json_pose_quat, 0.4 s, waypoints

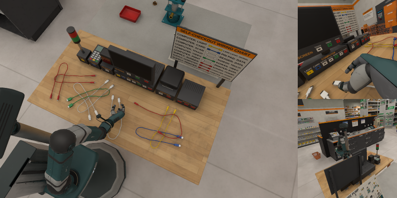R 93 527 897, -48 73 -48, 84 55 0, 19, tips 15 23 125, 15 70 126, 6 43 75. Base. Camera 447 261 2088, -15 31 -94, 91 42 0
{"arm": {"position": [0.093, 0.527, 0.897], "rotation": [0.447, -0.410, -0.758, -0.242], "gripper": 0.019, "thumb": [0.015, 0.023, 0.125], "index": [0.015, 0.070, 0.126], "middle": [0.006, 0.043, 0.075]}, "base": [0.000, 0.000, 0.000]}

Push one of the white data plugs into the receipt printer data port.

{"arm": {"position": [0.072, 0.559, 0.875], "rotation": [0.451, -0.395, -0.766, -0.232], "thumb": [0.015, 0.022, 0.124], "middle": [0.006, 0.044, 0.074]}, "base": [0.000, 0.000, 0.001]}
